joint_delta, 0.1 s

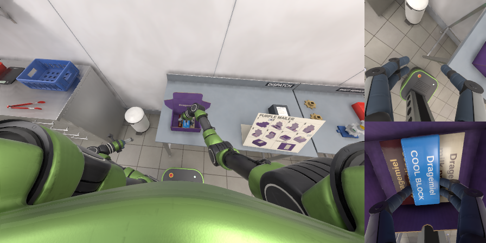R joints -18 18 60 41 -69 96, 537 0 41, 0 0 -100, 0 -100 0, 54, tips 0 -35 145, 12 36 146, -12 36 146. L joints 68 -18 111 57 -108 60, 306 401 146, 40 -4 -91, 50 -83 26, 63, tips 0 41 146, 12 -39 147, -12 -40 147. Torso joints 777. Base. Camera 95 5 962, 44 3 -90, 7 -100 0

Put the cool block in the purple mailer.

R501500500500500499485t500506499i500494499m500494499 L500500500500500500501t500500500i500500500m500500500 B500500500
